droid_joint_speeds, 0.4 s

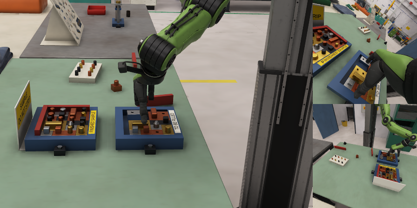R joints 28 27 51 -112 140, 403 -473 85, -1 -2 -100, -94 -34 2, 69, tips 15 -10 124, 17 104 125, 6 44 79, -10 40 66. Torso joints 932. Base. Camera 1450 -277 558, -91 -13 -39, -16 99 4

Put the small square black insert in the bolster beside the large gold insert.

[-0.01, 0.01, 0.02, -0.01, 0.00, 0.26, 0.000, 0.000, 0.000, 0.000, 0.000, 0.000, 0.000, 0.000, 0.000, 0.000, 0.000, 0.000, 0.000, -0.004, 0.000, -0.008]
